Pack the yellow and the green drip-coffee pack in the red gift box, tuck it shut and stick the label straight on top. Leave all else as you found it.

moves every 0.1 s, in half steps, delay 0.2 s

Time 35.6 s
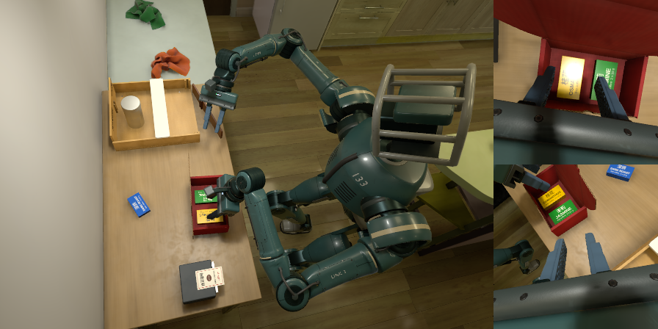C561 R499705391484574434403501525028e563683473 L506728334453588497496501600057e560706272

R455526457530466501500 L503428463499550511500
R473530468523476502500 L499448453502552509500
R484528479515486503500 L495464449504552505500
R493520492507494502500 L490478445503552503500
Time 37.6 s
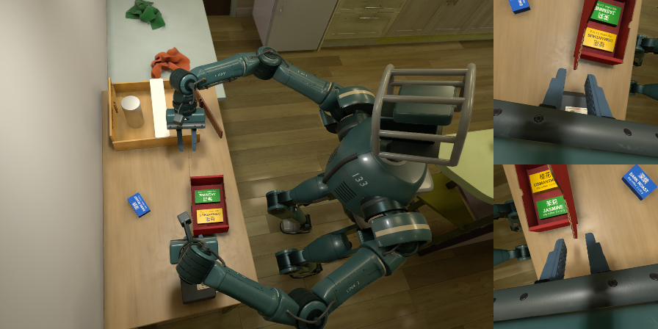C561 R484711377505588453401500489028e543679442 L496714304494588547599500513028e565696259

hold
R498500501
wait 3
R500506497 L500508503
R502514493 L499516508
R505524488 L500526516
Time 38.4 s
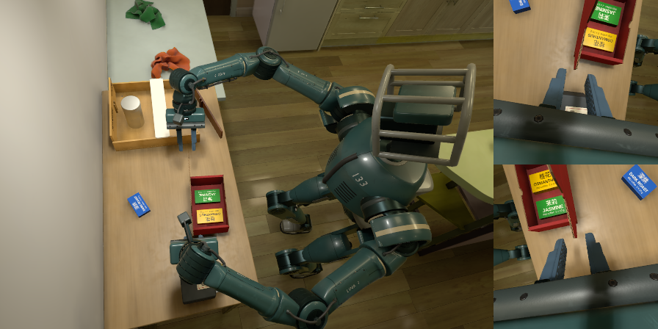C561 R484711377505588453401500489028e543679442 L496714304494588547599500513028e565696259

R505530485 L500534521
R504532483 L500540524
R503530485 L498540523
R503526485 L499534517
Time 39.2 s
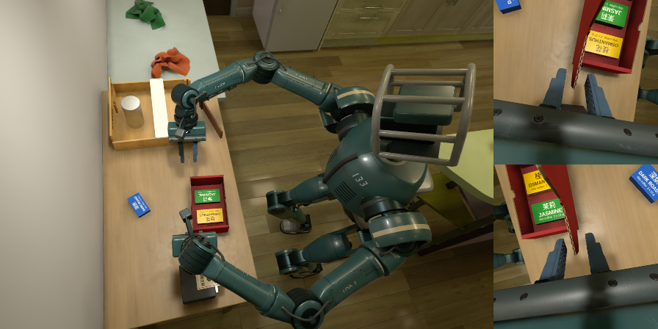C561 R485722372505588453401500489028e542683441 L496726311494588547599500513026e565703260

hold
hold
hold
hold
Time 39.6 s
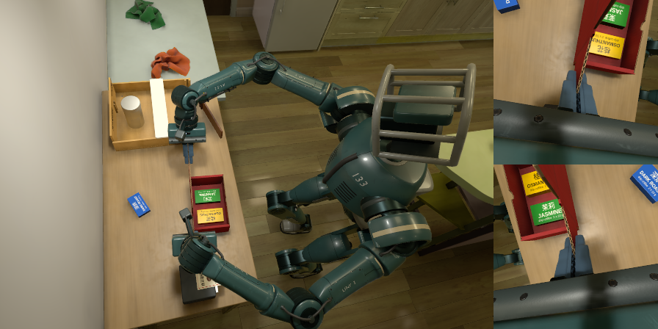C561 R485722372505588453401500489002e542684441 L496727311494588547599500513002e565703261

R503500500500506500504 L503498500500494500504
R506500500500516500500 L507498502500486500500
R510498499500530500500 L510500502500472500500
R513498500500540500500 L512500505500460500500
R516500497500546500500 L514500507500452500500
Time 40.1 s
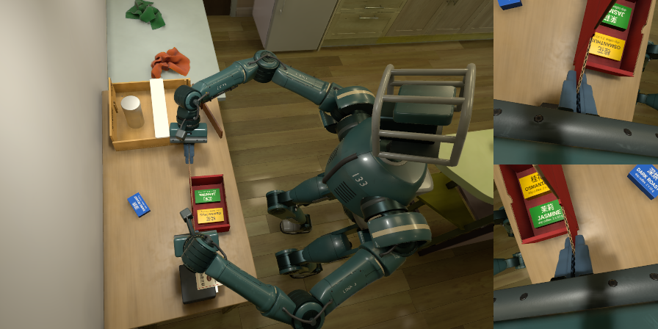C561 R486722372501588453400500497002e542683443 L496727311491588546598500520002e566704259

R517498496500552500500e516474528 L515500508500448500500
R518498493502554499500 L515500511500448500500
R516498491502554499500 L515500511500446500500
R515500490500552500500 L513500515500446500500
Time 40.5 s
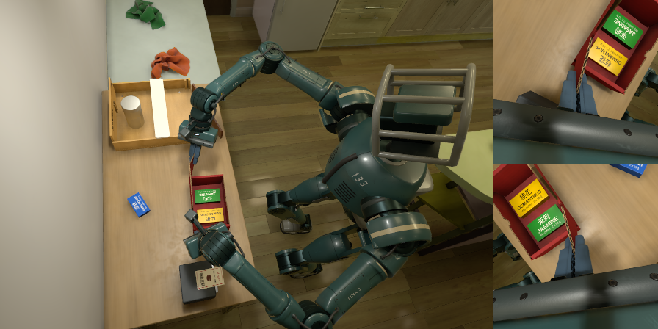C561 R489722371485588455405500532002e546680450 L499727313475588540585500553002e571706253

R515500490500552500500 L512500516500446500500
R514500488502552499500 L510500518500448500500
R512500487502554499500 L509500516500448500500
R513502484500554500500 L507502518501448502500
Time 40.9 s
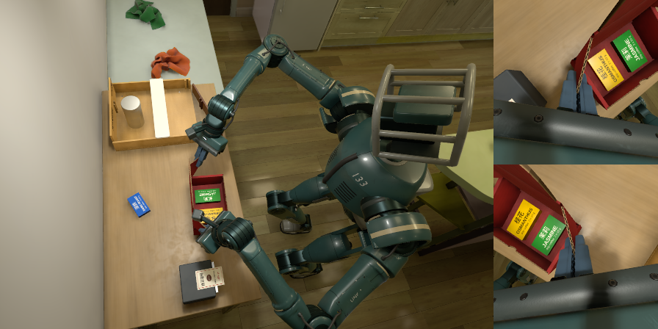C561 R492722370469588464425500566002e549675452 L502727315461588527558500582002e573706251

R513502484500552503500 L507502518501448504500
R513502484498550507500e493470464 L506502519501450507500
R513504484497548508500 L506504519501452510500e479510531
R513506484495544512500 L506506519502456514500
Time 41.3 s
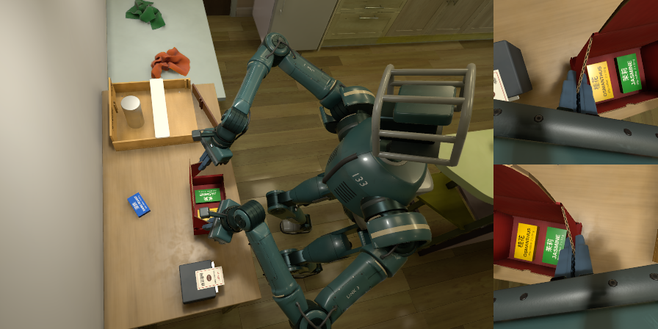C561 R494722367457587477452499587002e548670447 L504727318453588513527500596002e570706254

R512508487495540515500 L507508518503460519500
R514510488494532521500 L507510515501468523500
R515512493493524525500 L509512513501476528500e497504508
R516516494492516531500 L509516511500484534500e505500493
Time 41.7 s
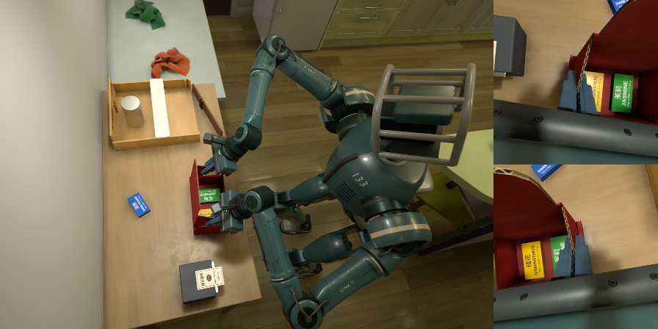C561 R497723365443582491483500599002e546665440 L505728321443582496493501600002e567708260

R515518495492508533500 L509518508497492537500e509506487
R514520498496500535500 L510520502496502538500e516502478
R516520500499492535500 L508520501493508538500e517498474
R513516500502490530500 L507516499492510531500e513488478
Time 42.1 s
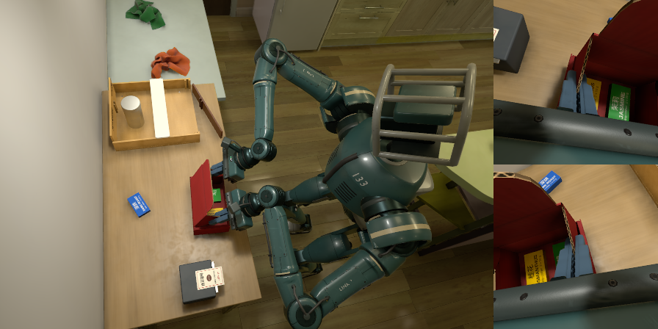C561 R500727364423564495497503600002e544666436 L507731323425564486480497598002e567709260

R507514499501490523500 L505514506491510523500e497446484
R504510499502490517520 L504512502492510518500e486404499
R504508499504492510500 L504508502494508511500e485404505
R502504499504494507500 L502506499495506507500e491436511
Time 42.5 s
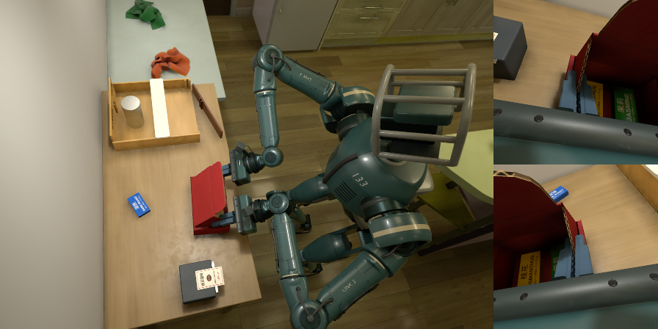C561 R502730365412546491491501600002e543670435 L509734322412546488486499599002e569705255

hold
hold
hold
hold
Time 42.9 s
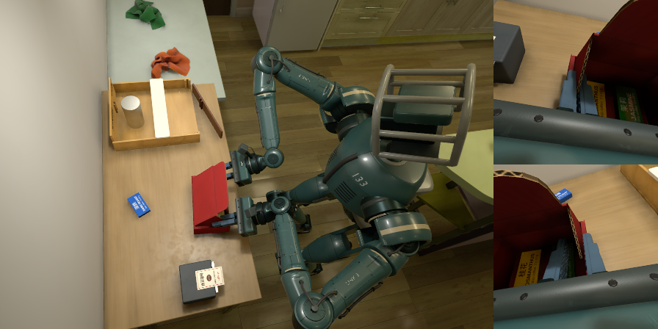C561 R502731365410542489487499599022e542672434 L509735323410542490489501599002e567690256

hold
R506496500
R515492503e503488497
R532484504e505480496
R545476506
R552462505502498499500
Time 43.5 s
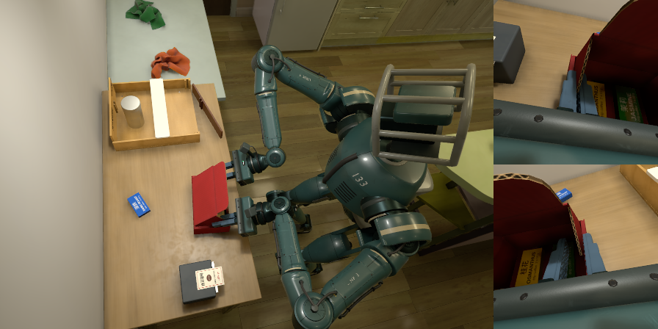C561 R504730365410542489487499599022e542671434 L509735323410542490489501599002e567690256

R549450502502494496500
R544434496502490493500
R536422490502486493478e535446528
R524414482503482492500e542444533
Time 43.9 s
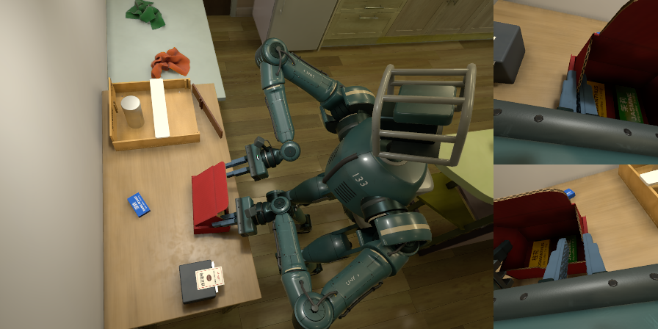C561 R515721365411544486484499599022e545665436 L509735323410542490489501599002e567690256

R510412475505480490500e541452536
R488420468505478490500e533468532
R467432459504476489500e523482520
R448458452504474486500
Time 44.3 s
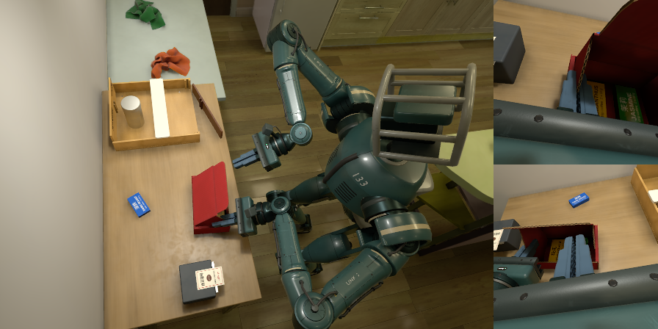C561 R520702361417550476471498596000e553654443 L509735323410542490489501599002e567690256

R440484449505472485500
R452516457505470485500
R477538467505472488500
R508550482503482492500
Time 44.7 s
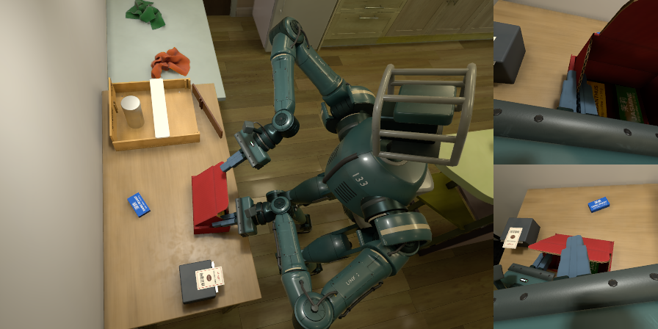C561 R509695351429559463453499588000e554653445 L509735322410542490489501599002e567690256

R533554492503490495500e492514497
R539550496e493510495
R533548495e489512491
R525550489e484518485
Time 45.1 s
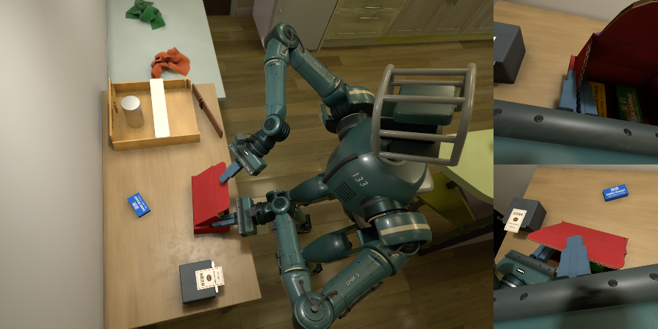C561 R512705348437564456443500582000e551658445 L509735322410542490489501599002e567690256

R515552487e482520479
R505550490e483522483
R495546494e484524487
R486540496e487522491
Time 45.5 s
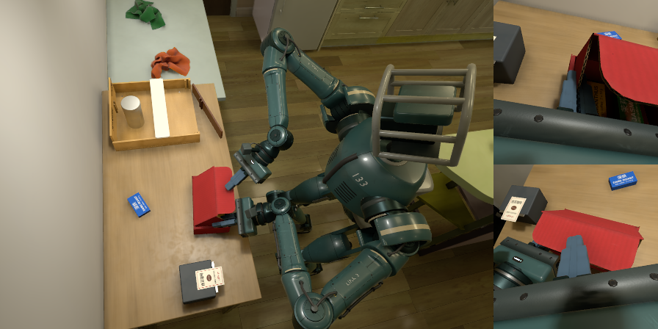C561 R516714346437564456443500582000e549661442 L509735322409541490489501599002e567691256

R485532497499500498500e490518495
hold
R502506499
R510492499
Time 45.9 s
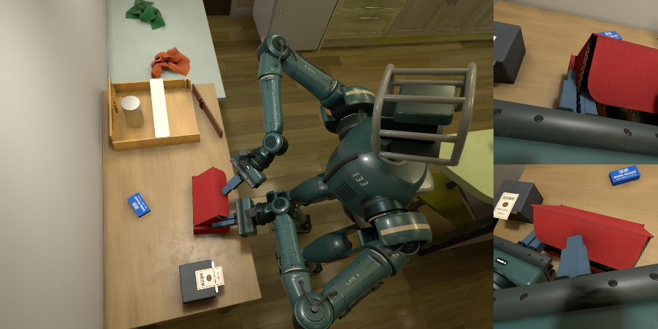C561 R513720345436564456443500582000e546665440 L509735322410542490489501599002e567691256

R516482500
R514482501
R507486502
hold
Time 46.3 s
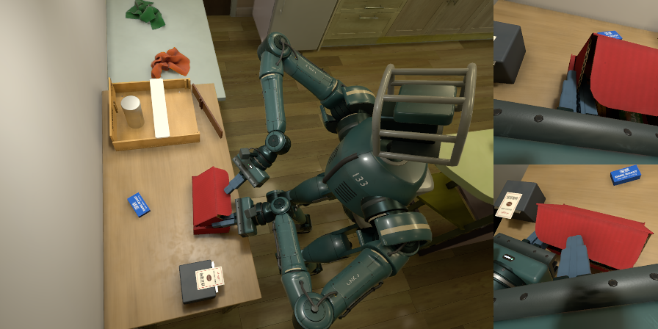C561 R515718345437564456443500582000e547664440 L509735322410542490489501599002e567691256

hold
R500500500
hold
L500500500500500500518
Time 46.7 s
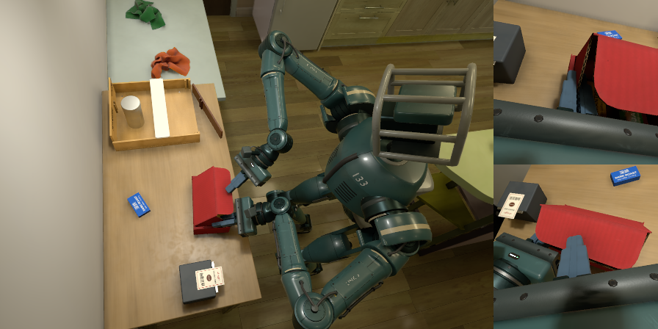C561 R516716345437564456443500582000e547663441 L509735322410542490489501599002e567690256

hold
hold
hold
hold
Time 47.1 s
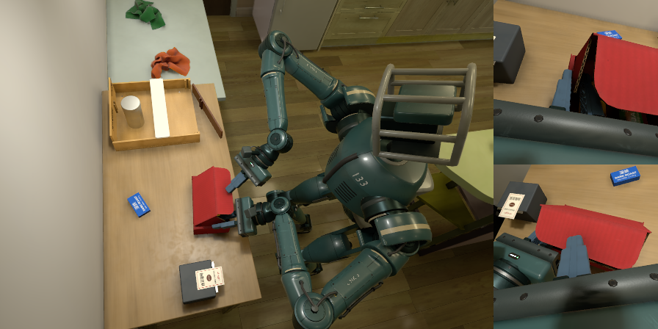C561 R516716345437564456443500582000e547663441 L509735322410542490489501599013e567690256

L503500500
L508498501
L524490503
L538482504
L555476505502502496500e505482496
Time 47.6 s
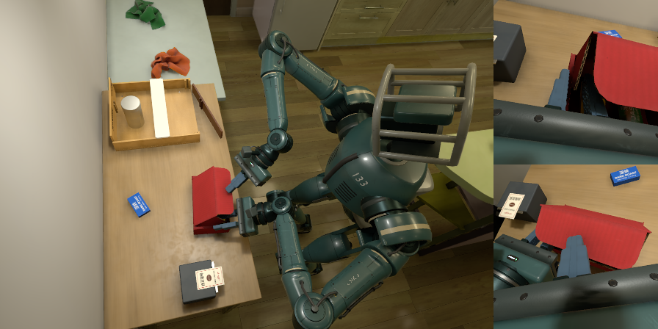C561 R516716345437564456443500582000e547663441 L510735322410542490489501599020e567690256

L564472503504506489500
L567468501506512476500
L561466497510518465500
L547454493513522457500
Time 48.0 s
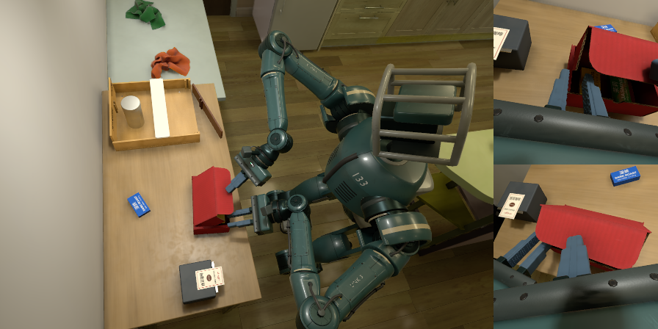C561 R516716345437564456443500582000e547663441 L522729323412547493492500600020e569687255

L528440492516522454500
L493426495517518459500
L459420498518514463540
L429430503518508471540e496472511
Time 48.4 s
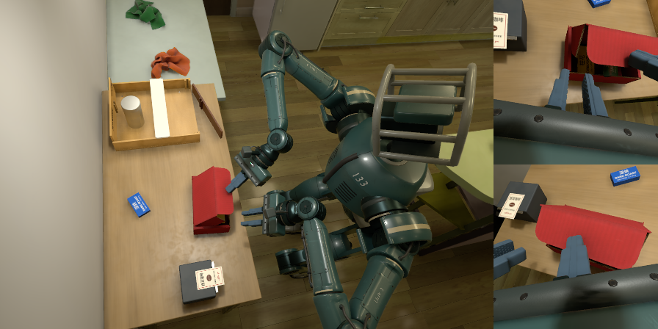C561 R516716345437564456443500582000e547663441 L531718322431571511506491599020e581679243

L407446509519506479540
L397476515517502483539
L394504521514500483500
L399536530507498478500
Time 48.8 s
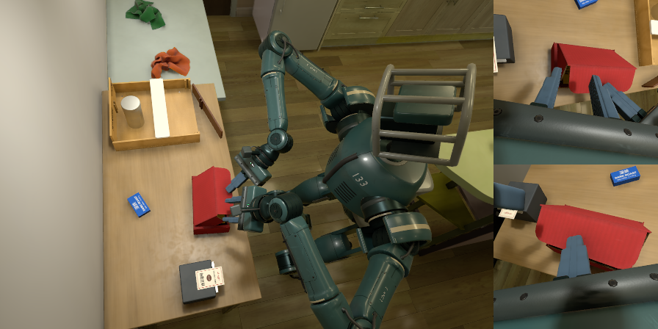C561 R516716345437564456443500582000e547663441 L514705323447581525508476597045e581673244

L411562535503496473500
L429586537498494470500
L445600534494494468500
L462606533488494471500
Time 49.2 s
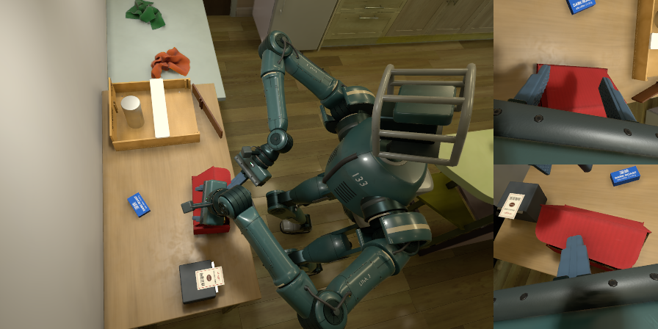C561 R516716345437564456443500582000e547663441 L495713330461588529502470595070e568677258

L478600530486496475500
L490578519488496484500
L495548510493498492500
L498522501497498497500
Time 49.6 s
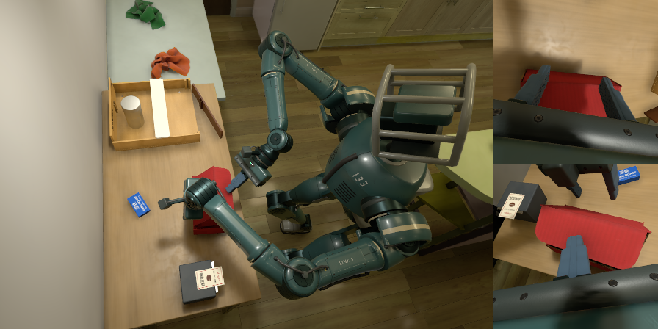C561 R516716345437564456443500582000e547663441 L487733336480596521494477597070e557684276

hold
hold
hold
L500506503
L500514503
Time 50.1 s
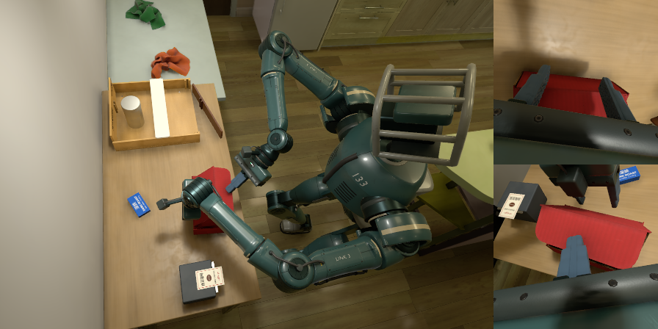C561 R516716345437564456443500582000e547663441 L487738337482596519492479598070e556686280

R500502500 L500524506500502500500
R500504500 L500530506500502503500
R502508499 L502528506
R505512496 L504520505500500506500
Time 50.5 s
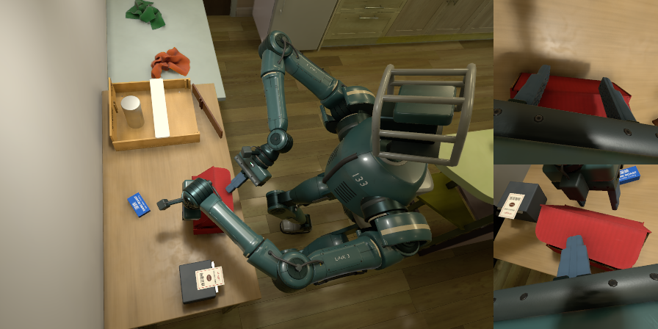C561 R516716345437564456443500582000e547663441 L487740338482596519492479598070e556688280

R505520493502502499500 L507512505498500510500
R503526492 L510506502498500510500
R496528495e491512489 L508504503499500508500
R490526498e493512495 L504502502501500507500
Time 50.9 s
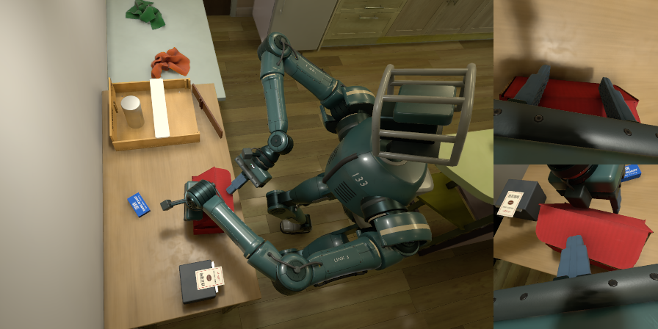C561 R517718345437564457443500583000e547664440 L488744339477596518494480598070e556689278

R484524500e494514500 L504502502500500506500
R483520502e496514501 L503502500
R484518503e496512501 L500502500498500507500
R488520505500502500500e496512501 L500502500499500511500
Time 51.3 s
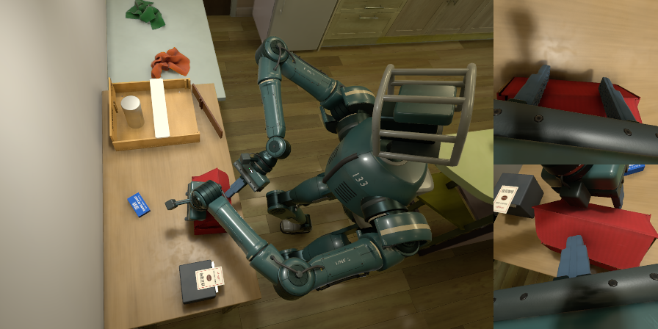C561 R516723344437565457444500583000e545666438 L489744339473594518495480598070e557689276

R493524504 L498500501497500518500
R497526505 L497500500497500524500
R501526504 L497500500497502527500
R501524504 L499500498497502527500e510490478
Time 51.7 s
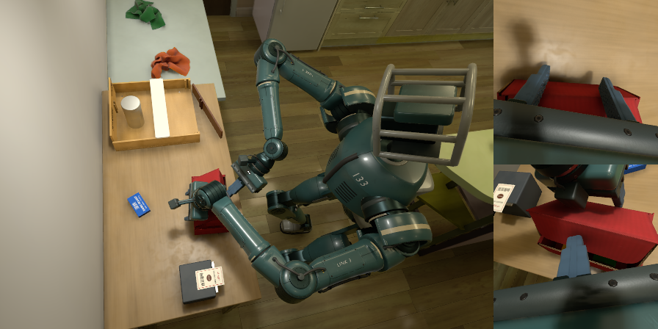C561 R515726344437564456443500582000e544669438 L488744339467593517496480598070e558688274

R500520503 L499500498498502528500
R497512503 L499498498496502530500
R501506502500502500500 L500500500495502531500
R510500502 L500500500496502532500
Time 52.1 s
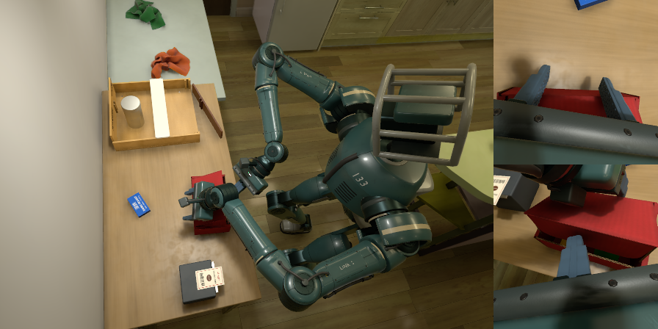C561 R516731345437564457443500582000e543672438 L487743339447584515500482598070e559687270

R520496501 L500504500498500531500
R525496502e500492497 L500504500498500528500
R525500502 L500504500499500520500
R518500503 L500504500499502514500
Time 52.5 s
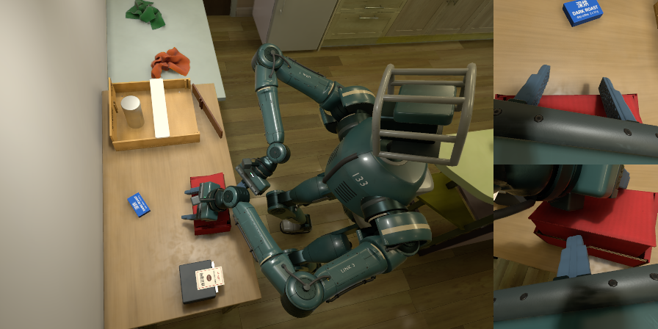C561 R518732345437565457444500583000e543672438 L486741339433573513503485599070e561688267

hold
R503502500
L502508499498500501500
hold
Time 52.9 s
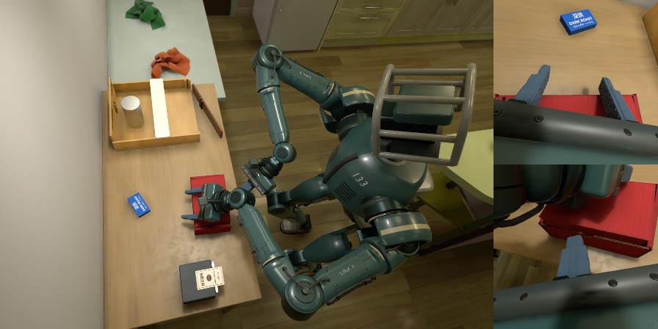C561 R523732345436564457444500583000e543672437 L486740339423563513505486599070e561690266

hold
L502498499
R500498500 L503486497497500500500
R498490501500498500500 L506464492491504502500e505466496
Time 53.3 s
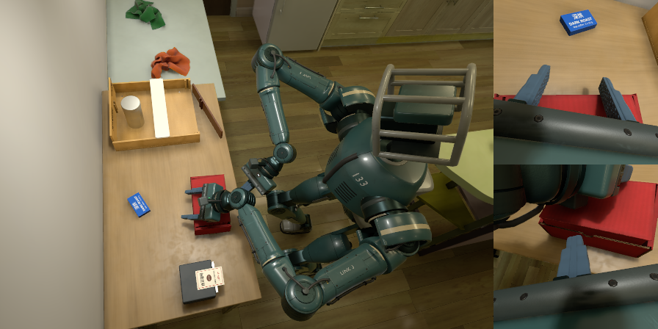C561 R523732345436564457444500583000e543672437 L486740339423563513506486599070e561690266

R495480504500496500500 L511448485483510504500
R487470506500494500500 L525444468470516505500
R476464505500494500500 L538446452459522504495
R462474501e510484515 L551452437453524504500
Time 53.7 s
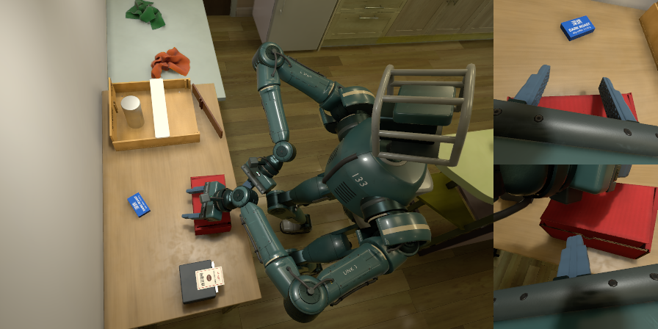C561 R523730346437564456443500582000e544671438 L488734337423563512509493599070e562684265

R451490498500498500500e504494505 L559460431452526502495
R454510495e497504497 L564470424452526502500
R468522496 L567476421450526501495
R486530496 L568482420451524498500
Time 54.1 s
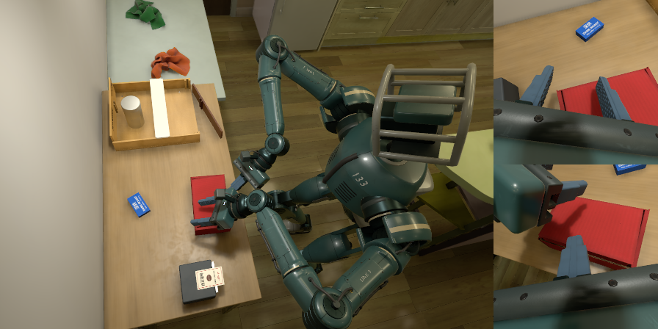C561 R515724346439564454440500580000e546668442 L498724325422563505526525593060e571672255

R496536498 L568490420451524498495e573474450
R500536500 L565496422451526495500
R500530500 L562502425451526495500
R500528500 L558508429452526494500
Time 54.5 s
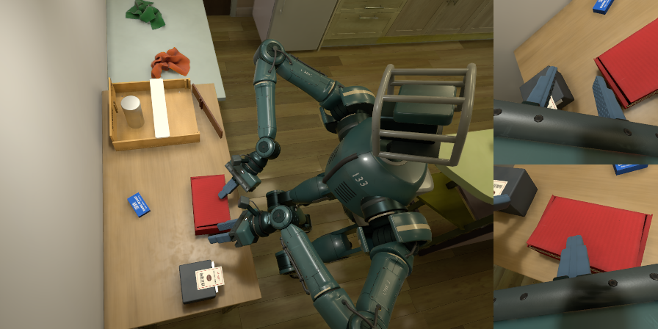C561 R511731346439565454440500580000e544672441 L512720308423563497542555572050e585666244

R500522500 L547512433451524492500
R501508502 L531518441452524491500e545526469
R501498502 L513524451458522491500e529536475
R500482500 L497528463471516494500e513536484
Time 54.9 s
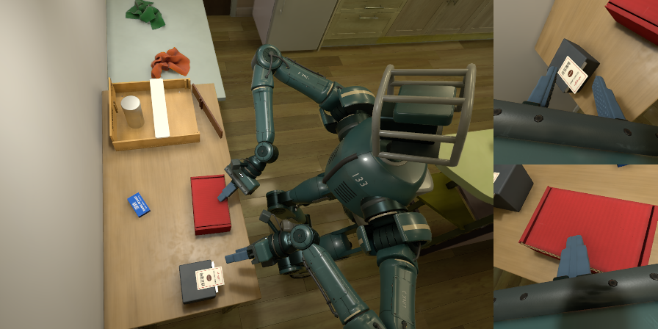C561 R511735346438564454440500580000e543676440 L524721293424564489555573540050e600667235

R499466498 L487522479483510496500
R498464501e510468505 L489514491490504498500
R498474501 L493506498
L497502500
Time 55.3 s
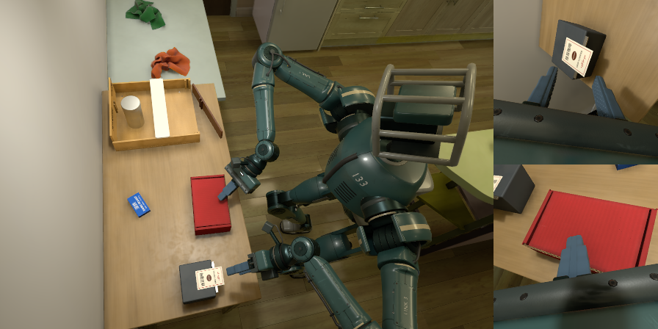C561 R511732346439564454440500580000e544673441 L525726285425564484563577515050e604673231

hold
R500500500
hold
R500500500500498500500
R497500503500492500500 L496506501
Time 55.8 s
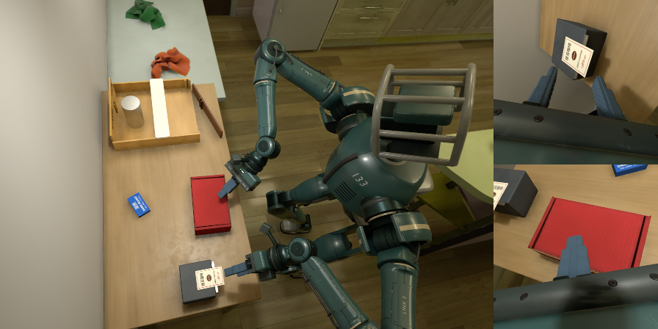C561 R511728346439564454440500580000e545670441 L524727285425564483563577513050e603673231

R490498506500484500500 L491512502
R481498511500470500500 L481520503500502500500
R475498517500460500500 L476526503
R476496518500460500500 L479524500
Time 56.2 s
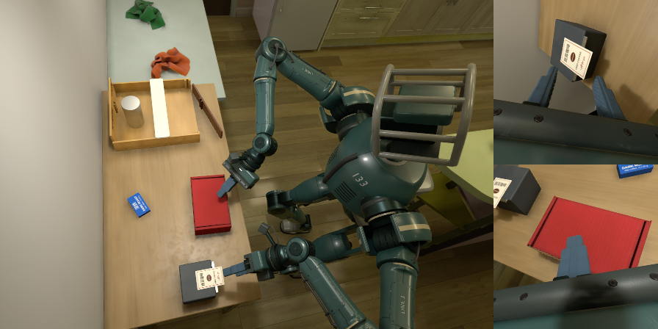C561 R509728346443564449434500575000e546670443 L523728285425564483563577513050e602673232

R482496516500466500500 L483518499
R486498512500472500500 L485514497
R484496512500474500500e508480501 L485514497
R481494511501474502500e502514514 L487512498
